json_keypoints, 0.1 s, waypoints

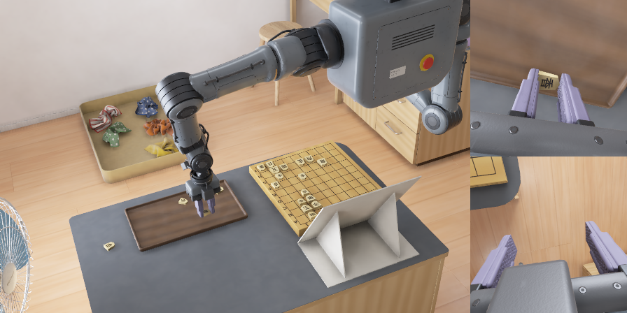R 377 -168 194, 25 21 -95, 97 -3 25, 94. L 203 501 51, 1 0 -100, -1 -100 0, 27. Base. Camera -1150 994 1305, 74 -33 -59, -45 -89 -7
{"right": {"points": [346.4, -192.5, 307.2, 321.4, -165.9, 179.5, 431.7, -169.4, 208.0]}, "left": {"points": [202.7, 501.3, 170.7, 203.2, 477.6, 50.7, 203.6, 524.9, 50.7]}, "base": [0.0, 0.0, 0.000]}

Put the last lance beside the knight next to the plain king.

{"right": {"points": [346.7, -193.0, 307.0, 321.6, -166.4, 179.3, 431.9, -170.6, 207.6]}, "left": {"points": [184.4, 474.7, 191.0, 187.8, 454.8, 71.0, 182.0, 494.8, 71.0]}}
